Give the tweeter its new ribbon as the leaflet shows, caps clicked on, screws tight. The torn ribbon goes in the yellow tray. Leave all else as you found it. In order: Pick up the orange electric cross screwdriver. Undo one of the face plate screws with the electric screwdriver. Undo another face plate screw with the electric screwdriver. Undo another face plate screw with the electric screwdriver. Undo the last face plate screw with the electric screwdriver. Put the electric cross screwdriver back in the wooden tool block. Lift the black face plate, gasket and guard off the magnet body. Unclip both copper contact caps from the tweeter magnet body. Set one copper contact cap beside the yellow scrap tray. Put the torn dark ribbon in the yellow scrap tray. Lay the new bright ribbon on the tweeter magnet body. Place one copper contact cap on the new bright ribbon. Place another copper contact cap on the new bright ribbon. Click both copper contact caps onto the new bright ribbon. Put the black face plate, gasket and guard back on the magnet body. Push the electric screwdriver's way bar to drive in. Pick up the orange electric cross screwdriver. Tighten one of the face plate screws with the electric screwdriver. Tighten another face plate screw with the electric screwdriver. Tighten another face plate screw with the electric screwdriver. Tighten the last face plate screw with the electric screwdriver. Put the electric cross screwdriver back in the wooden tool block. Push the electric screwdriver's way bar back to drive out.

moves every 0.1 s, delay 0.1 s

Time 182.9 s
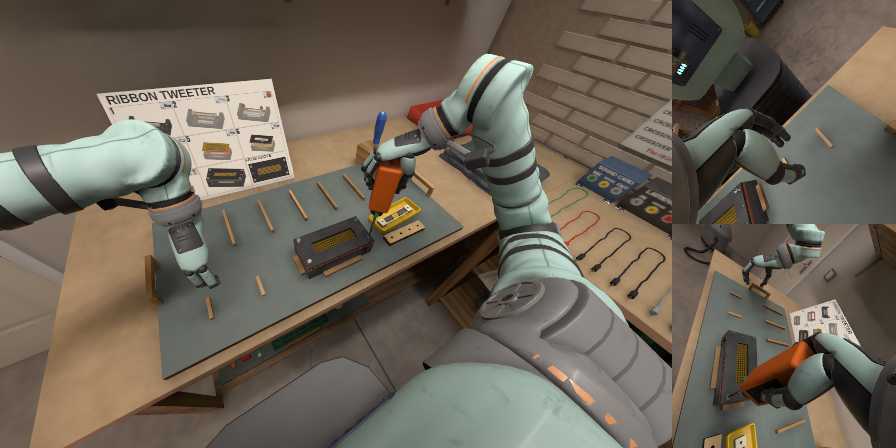C550 R532566332499600502402498519036t514513604i517561605m502561605e601576312 L451591299487597521450475583037t513485604i518436605m503435606e401535255

R500503499
hold
R500503499
Rt503529492m501490497
R500503500
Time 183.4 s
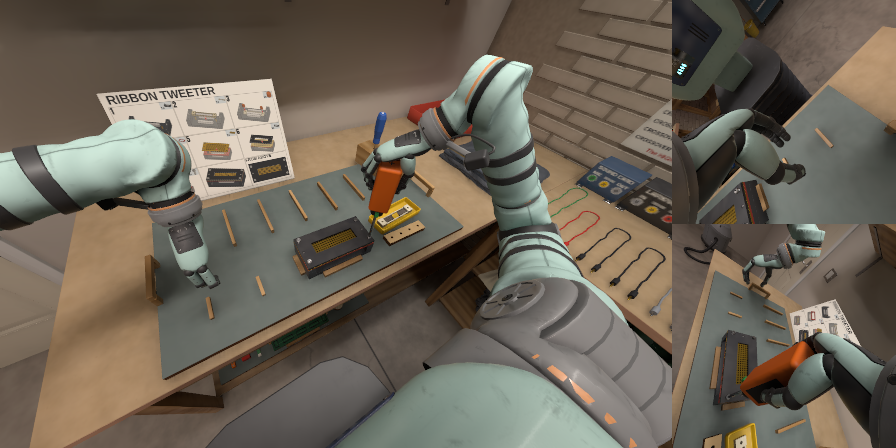C550 R532566332499600502402498519036t514513604i517561605m502561605e601576312 L451591299487597521450475583037t513485604i518436605m503435606e401535255

hold
R500503499
hold
hold
R500503499
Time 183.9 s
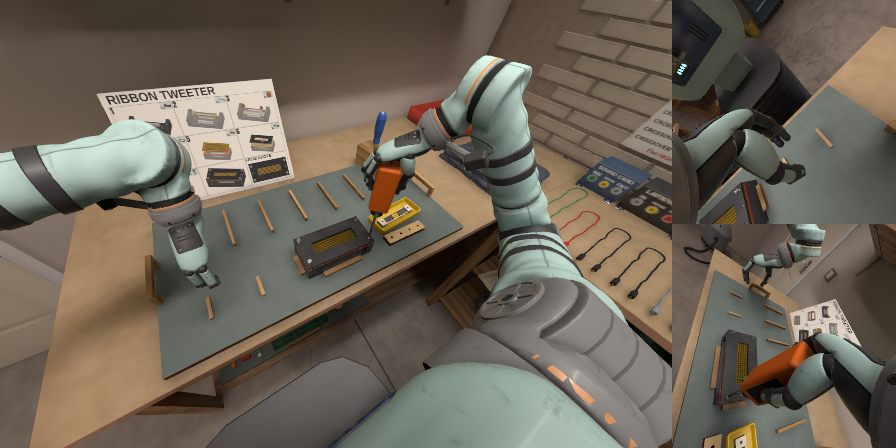C550 R532566333499600502402498519036t514513604i517561605m503561605e601576312 L451591298487597521450475583037t513485604i518436605m503435606e401535255

hold
R500503499
hold
R500503499
hold
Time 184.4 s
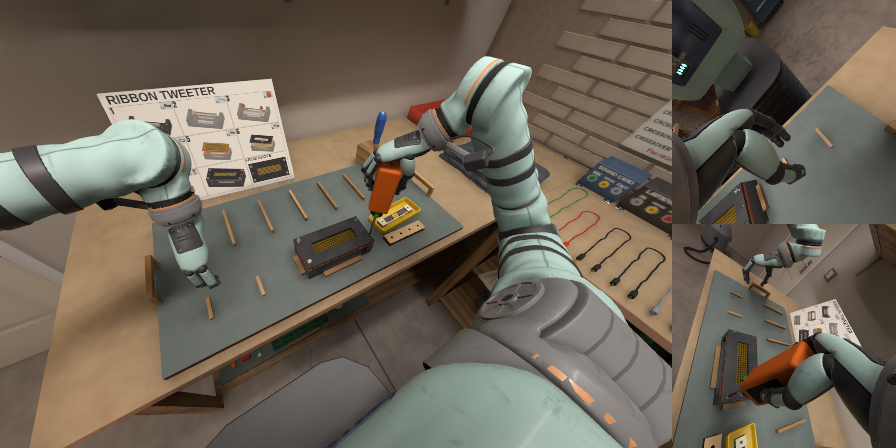C550 R532567333499600503402498519036t514513604i517561605m503561605e601576312 L451591298487597521450475583037t513485604i518436605m503435606e401535255

hold
R500503499
hold
Rt509528493
hold
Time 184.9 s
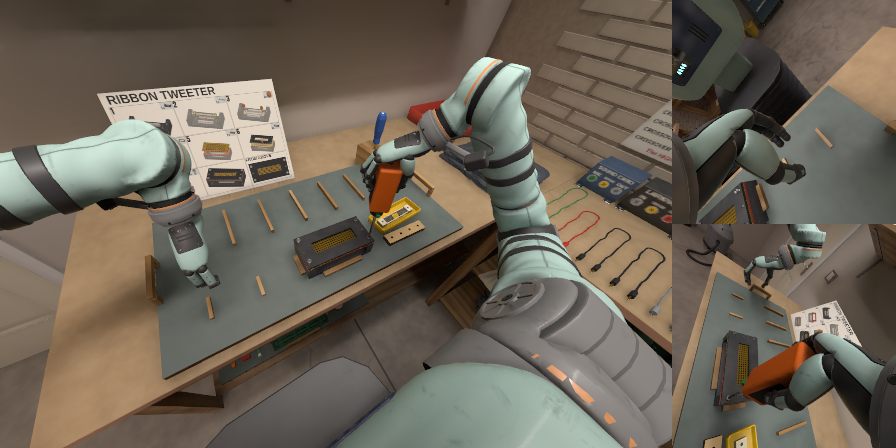C550 R532567332498600502402498517036t508514604i518561605m504564605e601577312 L451591299487597521450475583037t513485604i518436605m503435606e401535256

Rt512528492m499486496
hold
R500503500501502499500t514528492
R501501500501497499500
R501498500501491499500t516528492e495502504
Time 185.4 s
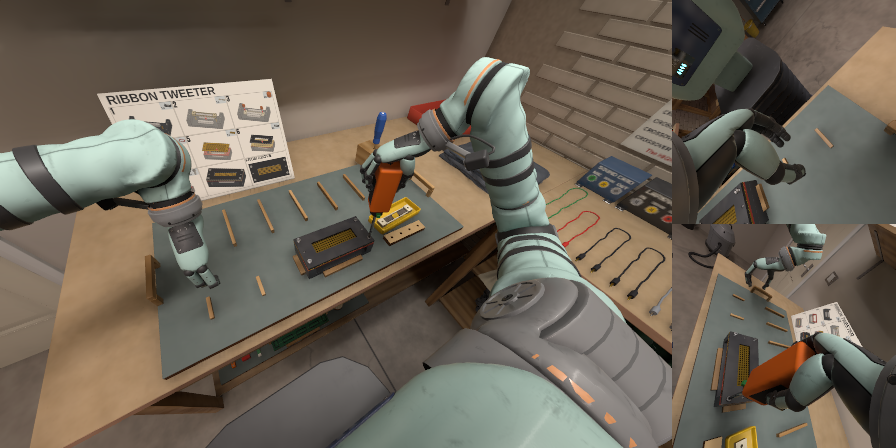C550 R532567332498600501401498513036t508514604i518561605m503564605e601577312 L451591299487597521450475583037t513485604i518436605m503435606e401535256

R501497500501489499500
R500496499501488500500
R500494498501491500500m500488497
R500493497500496499500
R500492497500499500500
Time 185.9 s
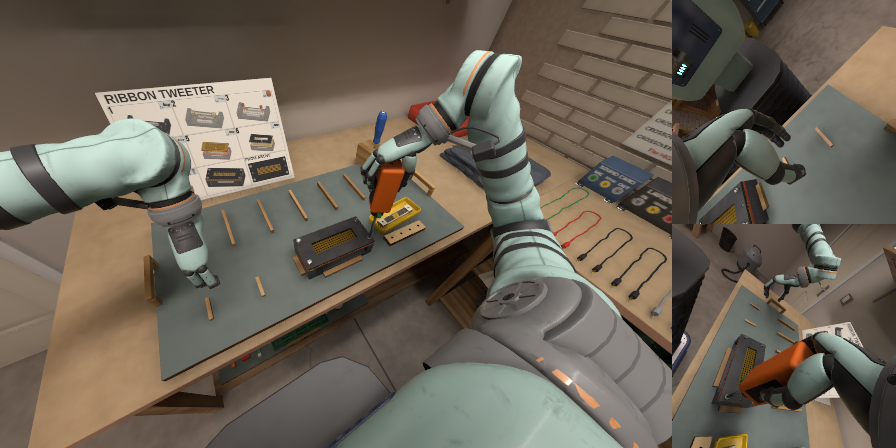C550 R532566332498600501400498494036t516513604i518561605m502561606e599575313 L451591298487597521450476583037t513485604i518436605m503435606e401535254

R500490497
R500489497501503500500
R500489497501506500500t499529492m501489496
R500490497500507500500
R500491497500508500500
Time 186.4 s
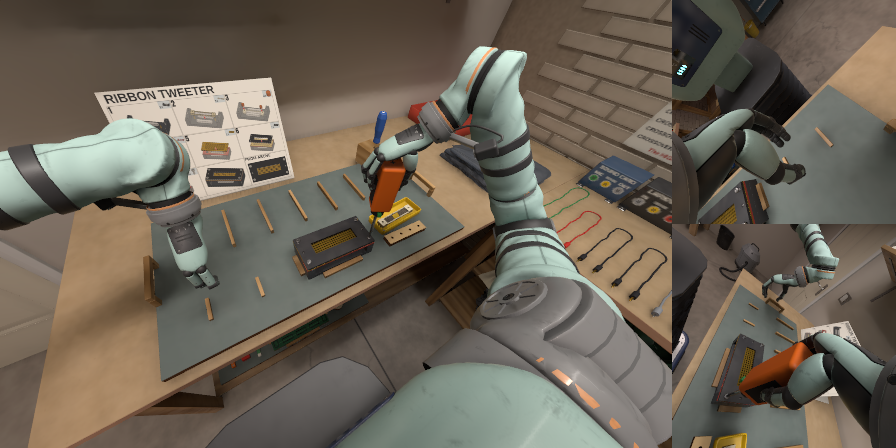C550 R532565331498600502400498499036t512513604i518561606m503562606e600575313 L451591298487597521450476583037t513485604i518436605m503435606e401535254

R499492497500508499500
R499492497500507499500
R500492498501507500500e500498501
R500492497501508500500e499499501
R500492497501508500500e501495501
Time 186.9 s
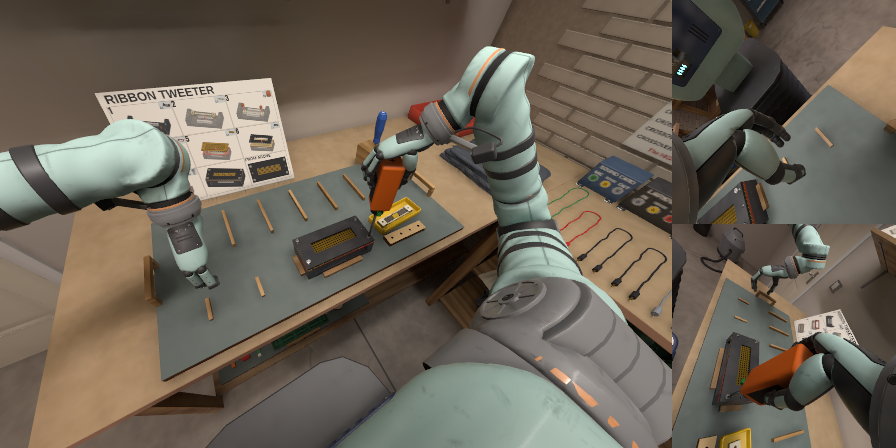C550 R531564331498600502401498512036t508513604i518561606m503563606e600575312 L451591298487597521450476583037t513485604i518436605m503435606e401535254

R500492497501507499500
hold
R500492498
R499492498500502500500
hold
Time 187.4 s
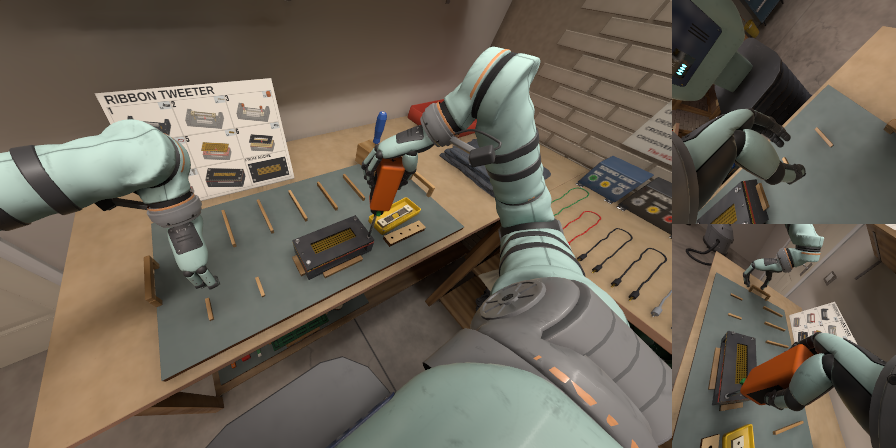C550 R531564331498600503402498518036t509513604i518561606m503563606e601574312 L451591298487597521450476583037t513485604i518436605m503435606e401535254

R500493497
hold
R499493498501500499500
R497493499
R497495498501501500500
R499501497t503529492m501489496
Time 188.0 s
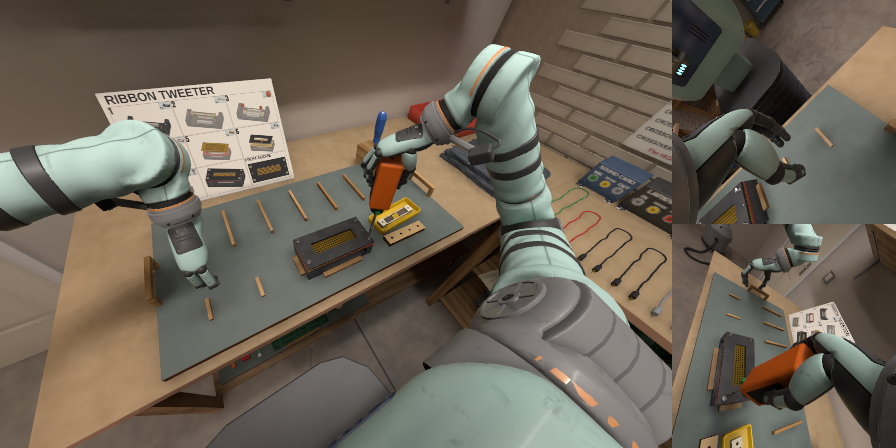C550 R531563332499600504402498518036t511513604i517561606m503562606e601573313 L451591298487597521450475583037t513485604i518436605m503435606e401535255

R501503498
R501502499
R500501499t501529492
R499501498
hold
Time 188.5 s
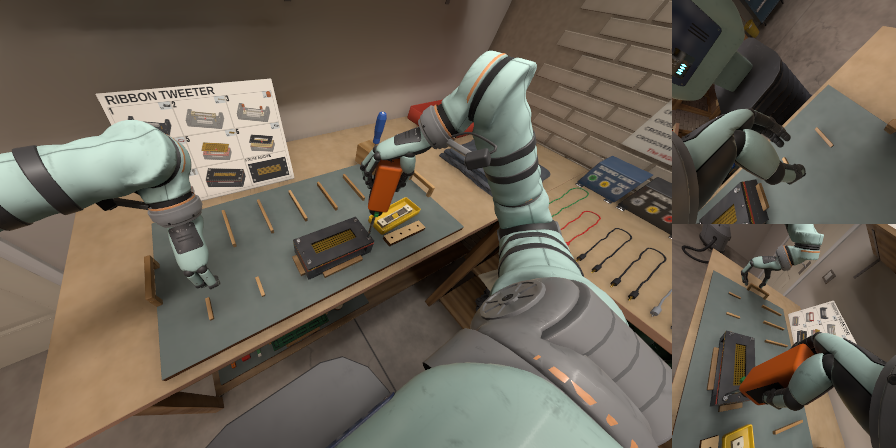C550 R531565332498600504402498519036t510513604i517561606m503562606e601575312 L451591298487597521450476583037t513485604i518436605m503435606e401535255

hold
hold
R500501499
R500503499
R500504498
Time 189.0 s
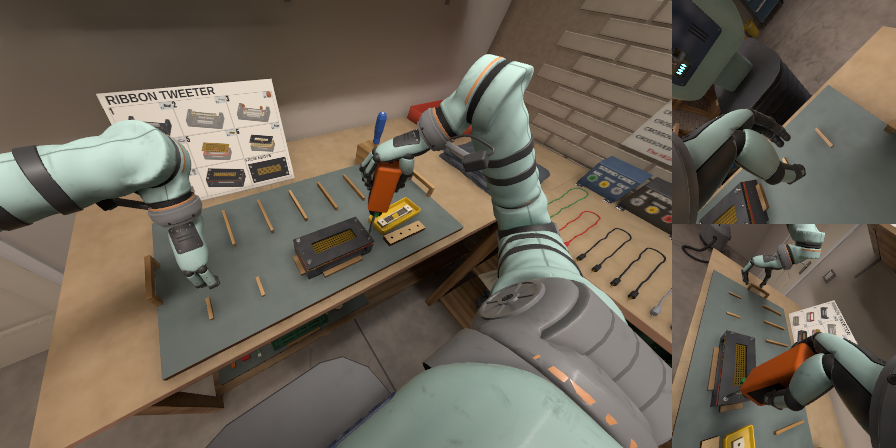C550 R531566332498600504402498519036t509513604i517561605m503562606e601576312 L451591298487597521450475583037t513485604i518436605m503435606e401535255

hold
hold
hold
hold
R500504500
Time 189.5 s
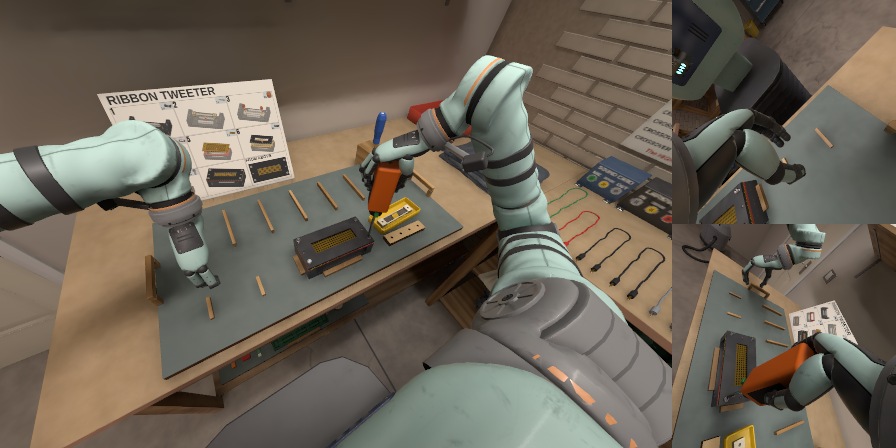C550 R531566332498600504402498519036t509513604i517561605m503562605e601576313 L451591299487597521450476583037t513485604i518436605m503435606e401535256

hold
hold
hold
hold
hold
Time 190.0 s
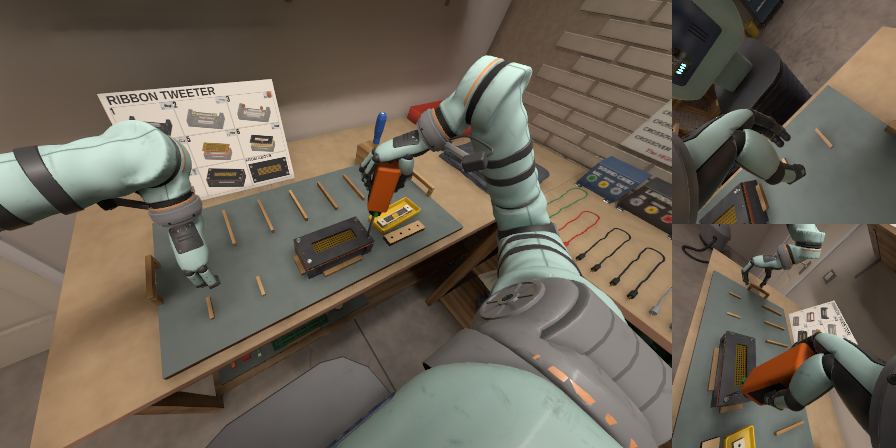C550 R531566332498600504402497519036t509513604i517561605m503562605e601576313 L451591299487597521450475583037t513485604i518436605m503435606e401535256

hold
R500505499
hold
Rt506528493
hold
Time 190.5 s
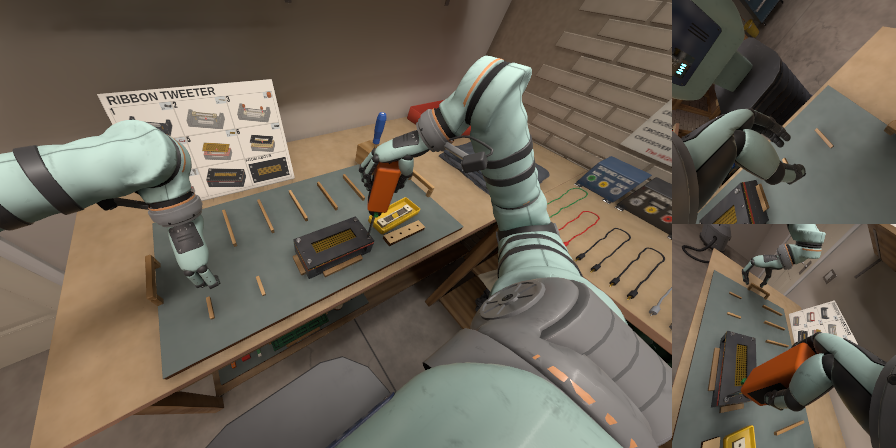C550 R531566332498600504402498519036t509513604i517561605m503562605e601576313 L451591299487597521450475583037t513485604i518436605m503435606e401535256

hold
R501505500
hold
hold
R500506500
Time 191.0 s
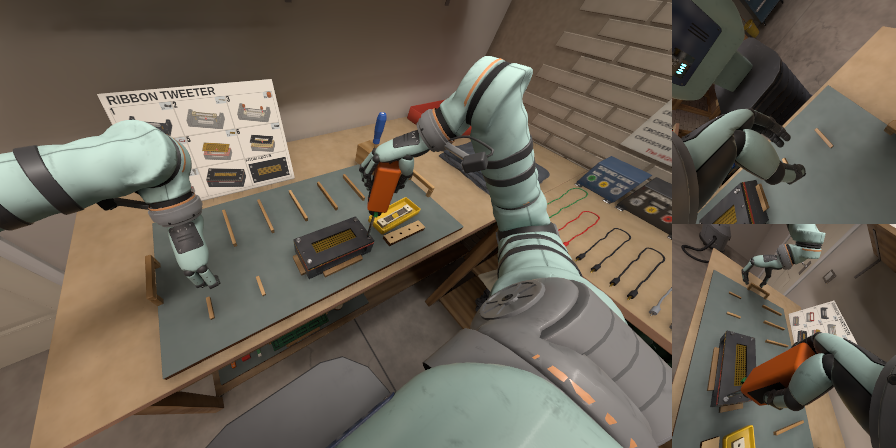C550 R531566332498600504402497519036t510513604i517561605m503562605e601576313 L451591299487597521450475583037t513485604i518436605m503435606e401535256

hold
hold
hold
hold
hold
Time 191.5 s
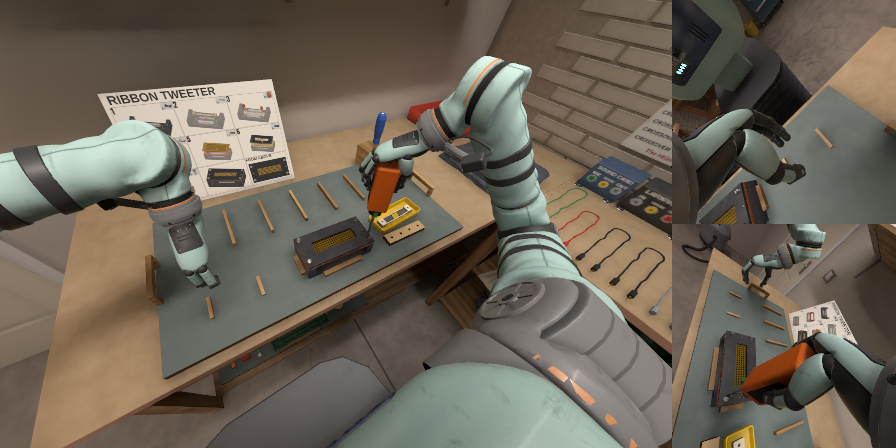C550 R531566332498600504402498519036t510513604i517561605m503562605e601576313 L451591299487597521450475583037t513485604i518436605m503435606e401535256

hold
hold
hold
hold
hold
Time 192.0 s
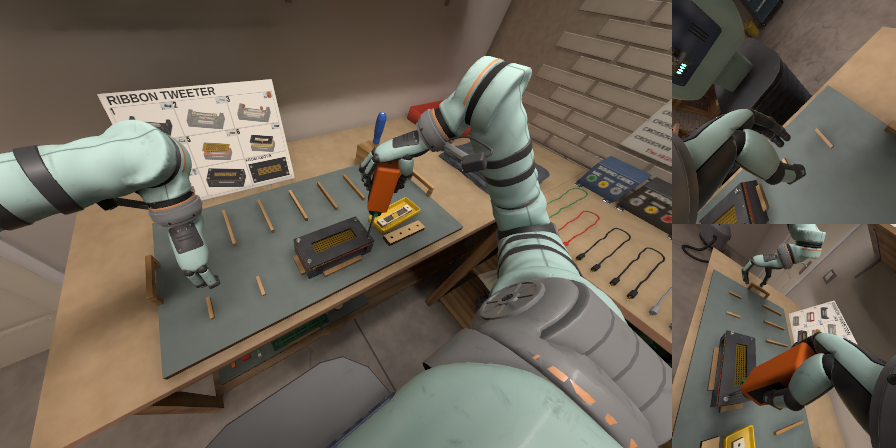C550 R531566332498600504402498519036t510513604i517561605m503562605e601576313 L451591299487597521450475583037t513485604i518436605m503435606e401535256

hold
hold
hold
hold
hold
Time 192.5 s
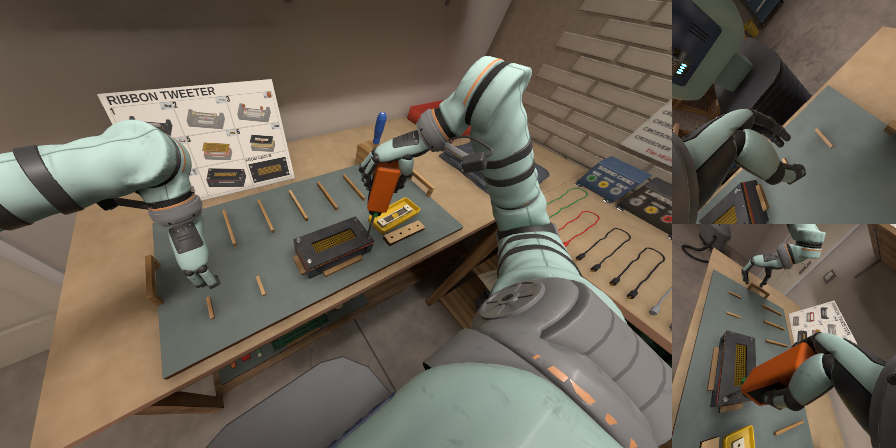C550 R531566332498600504402497519036t510513604i517561605m503562605e601576313 L451591299487597521450475583037t513485604i518436605m503435606e401535256

hold
hold
hold
hold
hold
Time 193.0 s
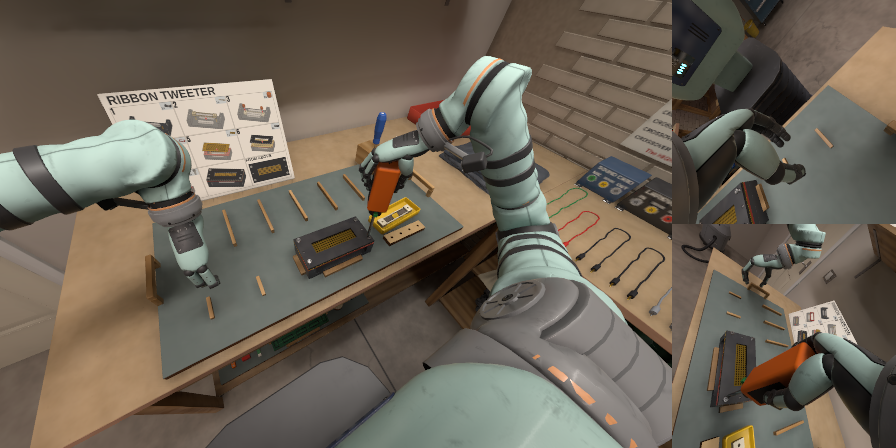C550 R531566332498600504402497519036t510513604i517561605m503562605e601576313 L451591299487597521450475583037t513485604i518436605m503435606e401535256

hold
hold
hold
hold
hold
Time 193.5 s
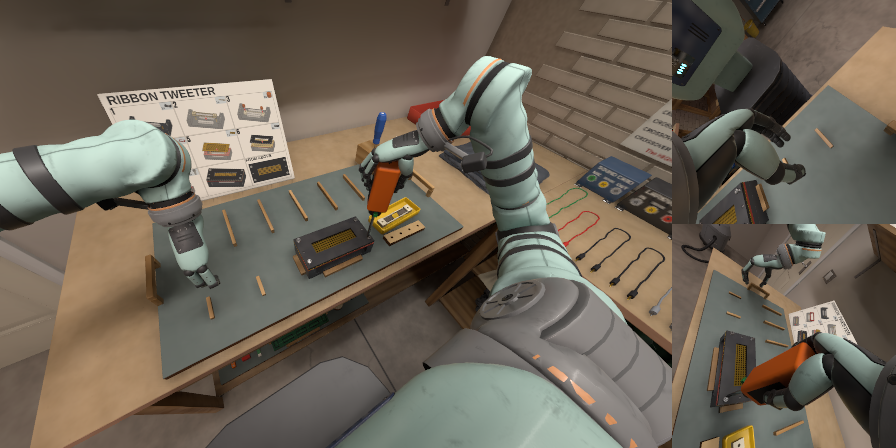C550 R531566332498600504402497519036t510513604i517561605m503562605e601576313 L451591299487597521450475583037t513485604i518436605m503435606e401535256

hold
hold
hold
hold
hold
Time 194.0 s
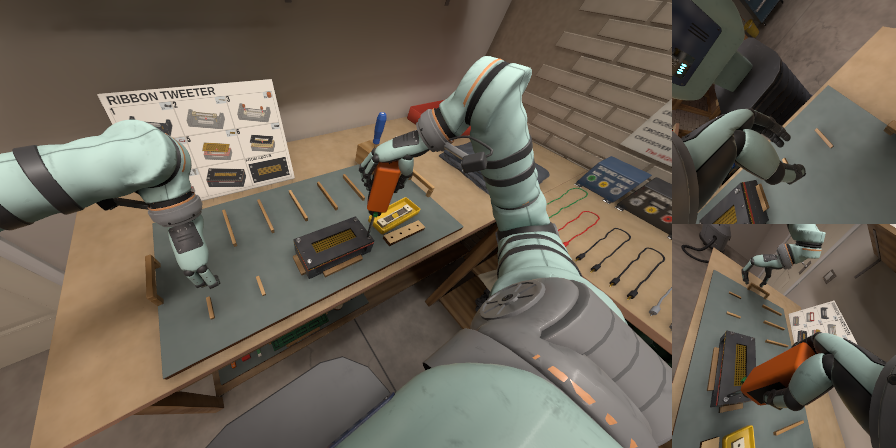C550 R531566332498600504402497519036t510513604i517561605m503562605e601576313 L451591299487597521450475583037t513485604i518436605m503435606e401535256

hold
hold
hold
hold
hold
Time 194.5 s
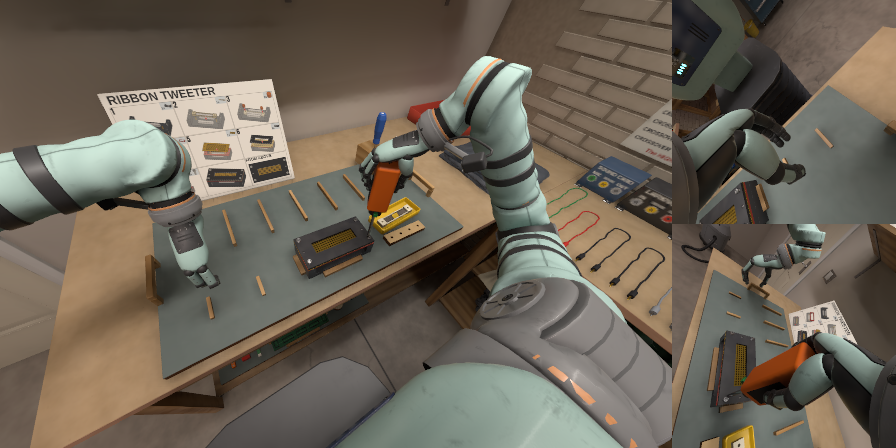C550 R531566332498600504402497519036t510513604i517561605m503562605e601576313 L451591299487597521450475583037t513485604i518436605m503435606e401535256

hold
hold
hold
hold
hold
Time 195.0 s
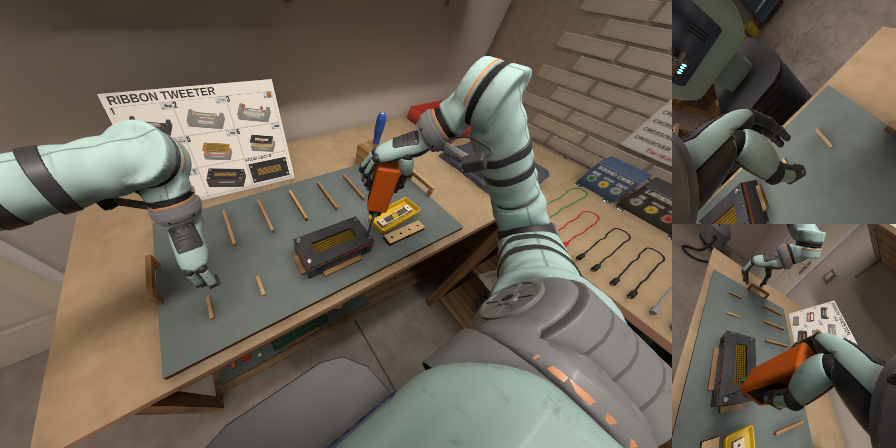C550 R531566332498600504402497519036t510513604i517561605m503562605e601576313 L451591299487597521450475583037t513485604i518436605m503435606e401535256

hold
hold
hold
hold
R501503499
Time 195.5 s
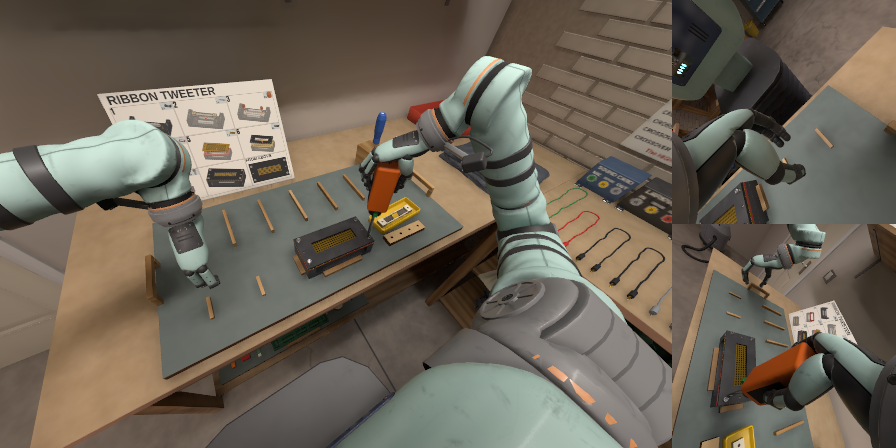C550 R531566332498600504402497519036t510513604i517561605m503562605e601576313 L451591299487597521450475583037t513485604i518436605m503435606e401535256

R501500499
R500499500e496503502
R500498499e496503502
R500497498500499499500e499500502
R500495498500498499500e499498503
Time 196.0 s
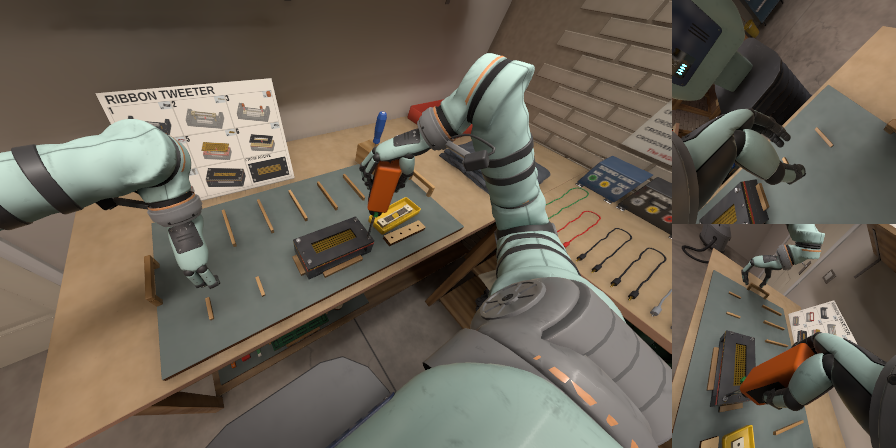C550 R531565332499600504402498518036t511513604i517561605m503562605e600576312 L451591298487597521450475583037t513485604i518436605m503435606e401535255

R500493498500498500500e499497503
R500493498e500496502
R499494498501501500500e501496501
R499494498501502500500
hold
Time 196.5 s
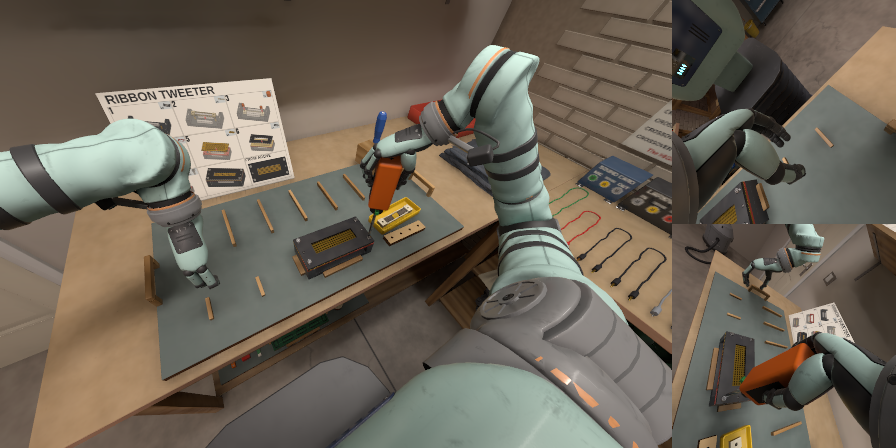C550 R531563332499600505402498518036t511513604i517561605m503562605e601574313 L451591298487597521450475583037t513485604i518436605m503435606e401535255

hold
hold
R502499499501501500500
R504500499502501500500t502529493
R502501498
R500502498
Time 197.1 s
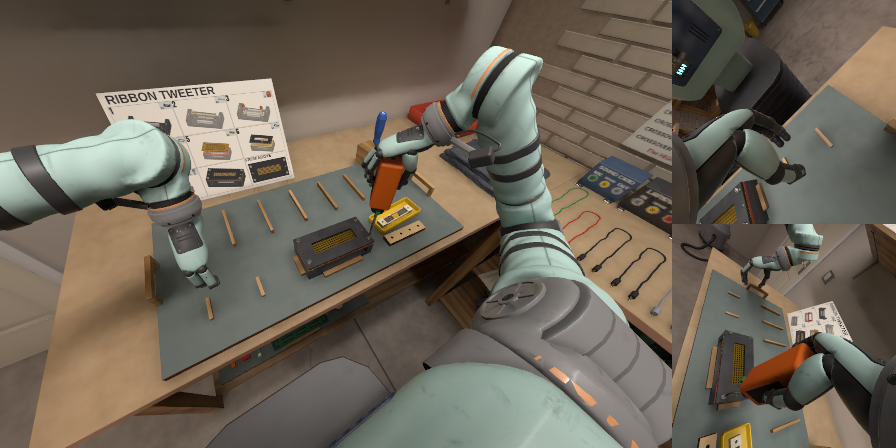C550 R532564332498600506402497519036t511513604i517561605m503562605e601575312 L451591298487597521450476583037t513485604i518436605m503435606e401535255

R499502498
R499502498
R500501498
R500501498
hold
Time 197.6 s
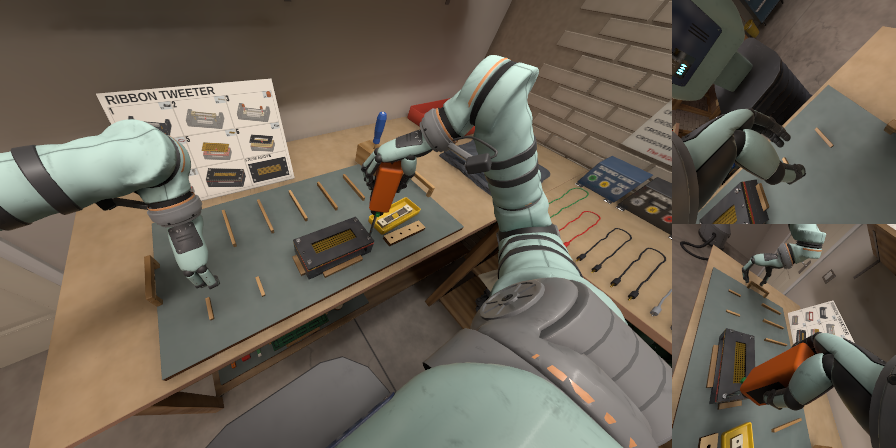C550 R532566332498600506402497519036t510513604i517561605m503562605e601576312 L451591298487597521450475583037t513485604i518436605m503435606e401535255

hold
hold
hold
hold
hold
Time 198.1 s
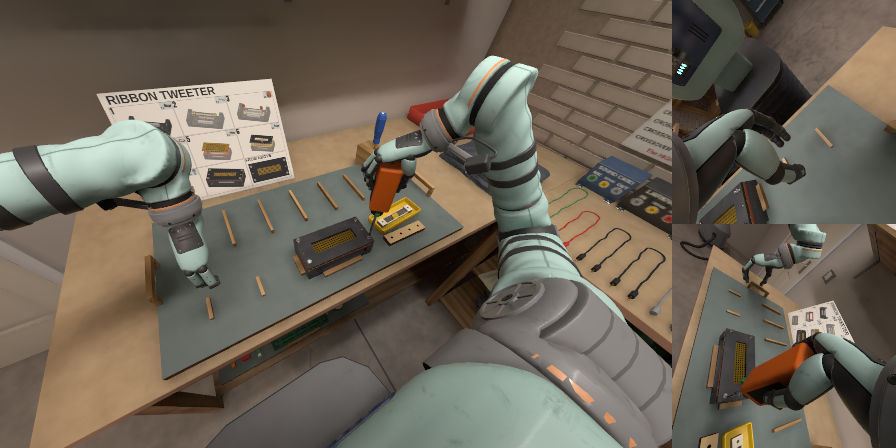C550 R532566332498600506402497519036t510513604i517561605m503562605e601577312 L451591298487597521450476583037t513485604i518436605m503435606e401535255

hold
hold
hold
hold
hold
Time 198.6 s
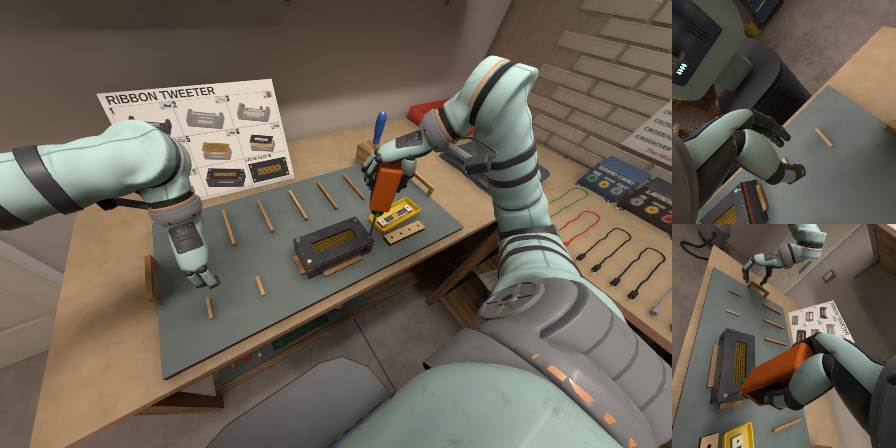C550 R532566332498600506402497519036t510513604i517561605m503562605e601576312 L451591298487597521450475583037t513485604i518436605m503435606e401535255

hold
hold
hold
hold
hold
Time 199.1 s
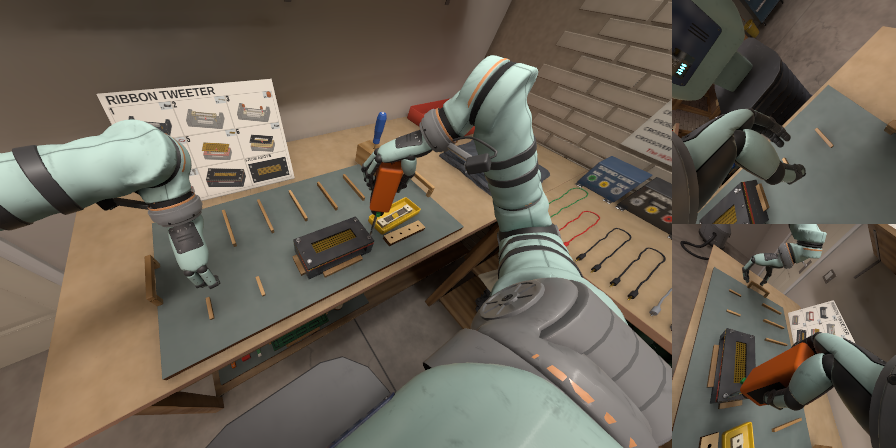C550 R532566332499600506402498519036t510513604i517561605m503562605e601576312 L451591298487597521450475583037t513485604i518436605m503435606e401535255

hold
hold
hold
hold
hold
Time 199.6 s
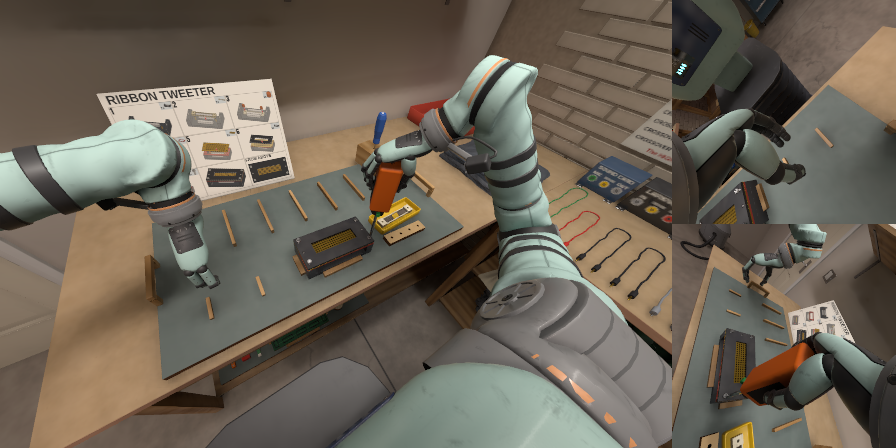C550 R532566332499600506402498519036t510513604i517561605m503562605e601576312 L451591298487597521450475583037t513485604i518436605m503435606e401535255

hold
hold
hold
hold
hold
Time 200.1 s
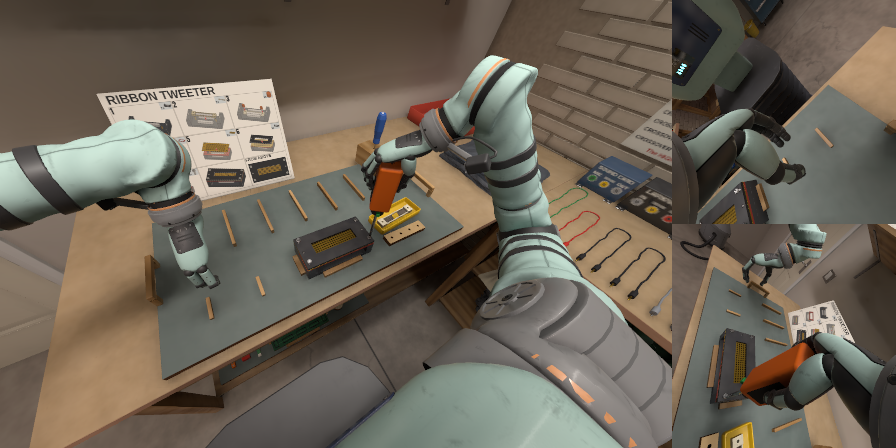C550 R532566332499600506402497519036t510513604i517561605m503562605e601576312 L451591298487597521450475583037t513485604i518436605m503435606e401535255

hold
hold
hold
hold
hold
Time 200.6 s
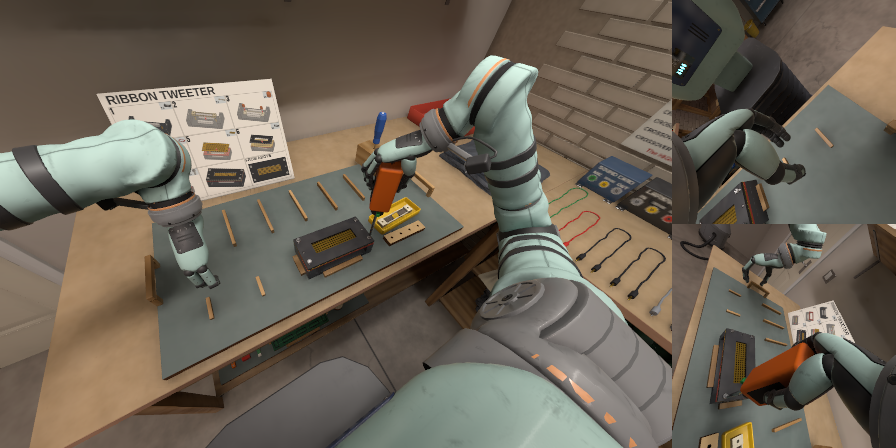C550 R532566332498600506402497519036t510513604i517561605m503562605e601576312 L451591298487597521450475583037t513485604i518436605m503435606e401535255

Rt505529492
hold
hold
hold
hold
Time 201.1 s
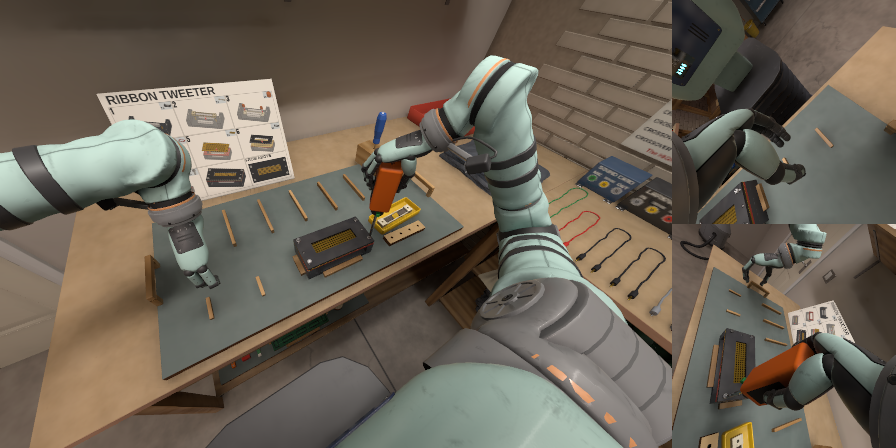C550 R532566332499600506402497519036t511513604i517561605m503562605e601576312 L451591298487597521450475583037t513485604i518436605m503435606e401535255

hold
hold
hold
hold
hold
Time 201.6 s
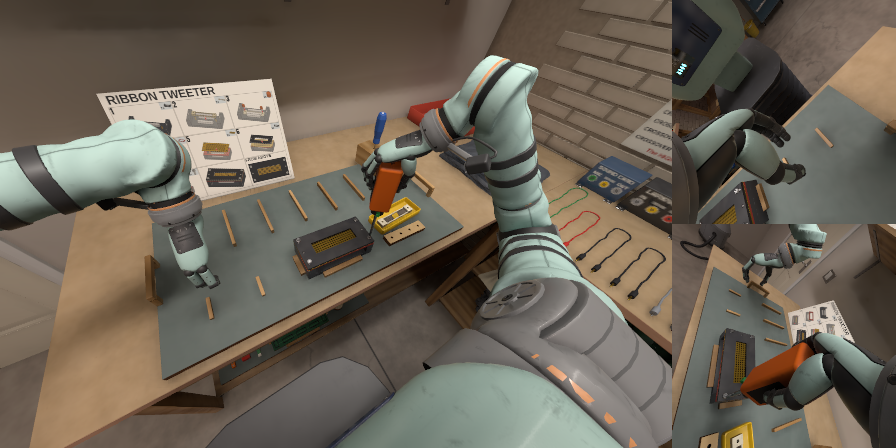C550 R532566332499600506402497519036t511513604i517561605m503562605e601576312 L451591298487597521450475583037t513485604i518436605m503435606e401535255

hold
hold
hold
hold
R500498498499499501500
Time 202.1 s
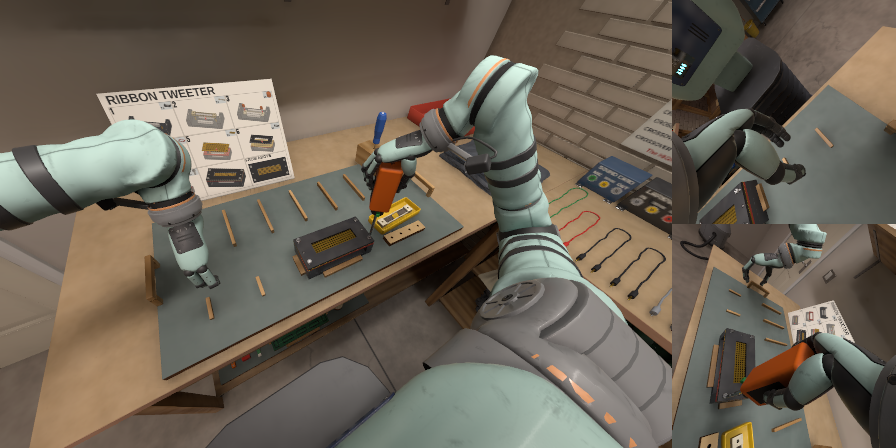C550 R532566332499600506402497519036t511513604i517561605m503562605e601576312 L451591298487597521450475583037t513485604i518436605m503435606e401535255

R500495498498499502500
R500494498
R499493498
R499494498
Rt502529492
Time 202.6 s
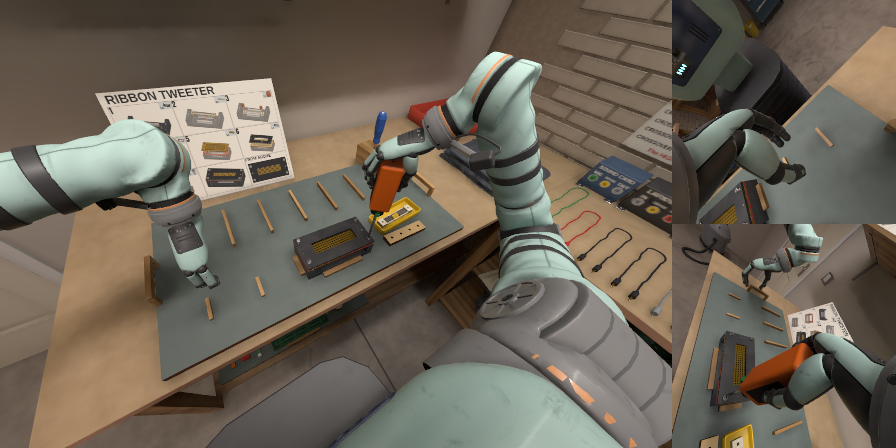C550 R532564332497600504402496518036t511513604i517561605m503562605e601575312 L451591298487597521450475583037t513485604i518436605m503435606e401535255

hold
hold
hold
R500497499501501499500
R500497499501501498500
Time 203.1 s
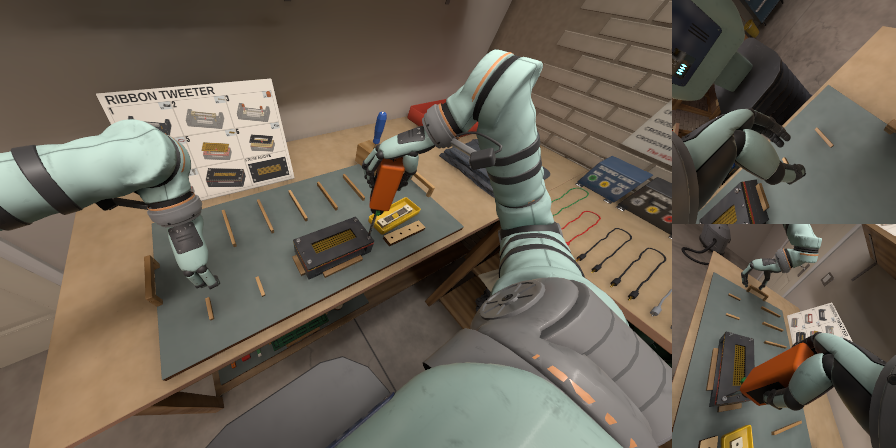C550 R532564332497600504402496518036t511513604i517561605m503562605e601575312 L451591298487597521450476583037t513485604i518436605m503435606e401535255

R499499499
R499501498
R500502498
R500502498e496507500
R499501498
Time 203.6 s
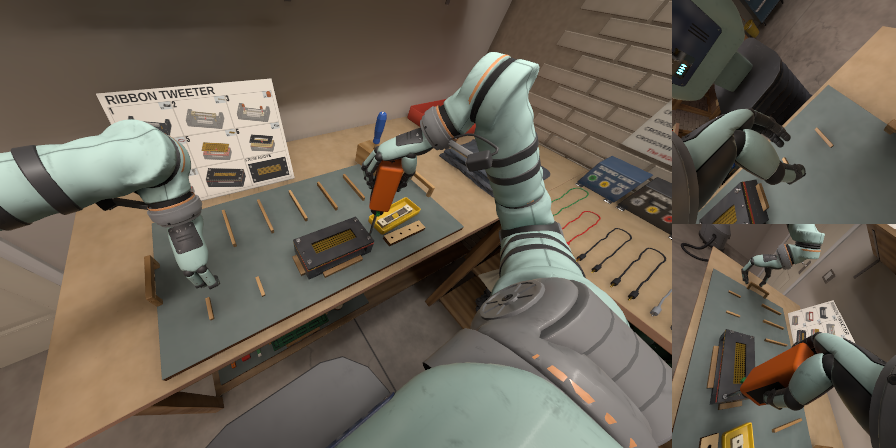C550 R532566332499600505402498519036t510513604i517561605m503562605e601576312 L451591298487597521450476583037t513485604i518436605m503435606e401535255

R499501498
hold
hold
hold
hold
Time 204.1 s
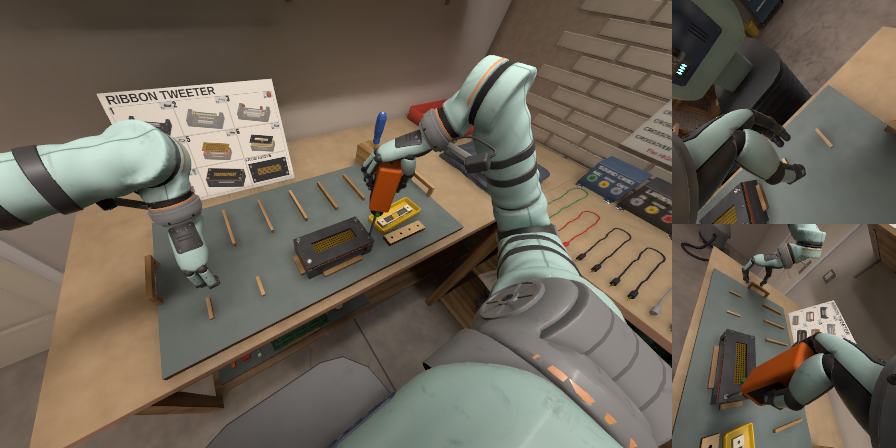C550 R532566332498600505402498519036t510513604i517561605m503562605e601576312 L451591298487597521450475583037t513485604i518436605m503435606e401535255

hold
hold
hold
hold
hold
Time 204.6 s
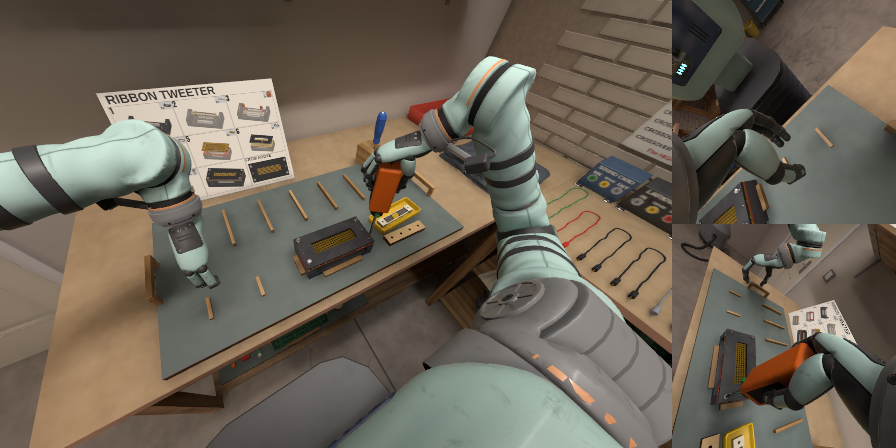C550 R532566332498600505402497519036t510513604i517561605m503562605e601577312 L451591298487597521450475583037t513485604i518436605m503435606e401535255

hold
hold
hold
hold
R500501498
R500503498
